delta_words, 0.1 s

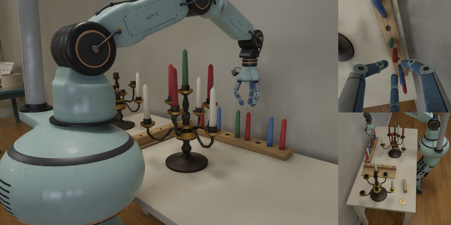R 321 255 1053, 1 100 -1, 100 -1 -4, 34, tips 0 -25 146, 22 12 147, -22 12 147. Base. Camera 1172, -1 26 96, 100 3 0

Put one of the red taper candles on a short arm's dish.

R right 3 down 12 near 2 tipaway 0 open 1t500499500i500500500m500500500 B500500500
